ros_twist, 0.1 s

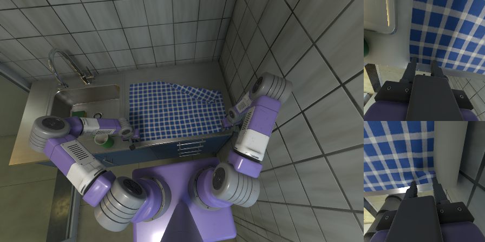R 359 -345 23, 0 0 -100, 7 -100 0, 42. L 365 232 22, 0 0 -100, 1 -100 0, 40. Camera 29 -9 974, 40 -6 -91, -15 -99 0

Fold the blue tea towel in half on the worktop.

right_twist: {linear: {x: 0.004, y: 0.008, z: -0.020}, angular: {x: 0.00, y: 0.00, z: 0.00}}
right_gripper: {position: 0.042}
left_twist: {linear: {x: 0.002, y: -0.003, z: -0.019}, angular: {x: 0.00, y: 0.00, z: 0.00}}
left_gripper: {position: 0.040}
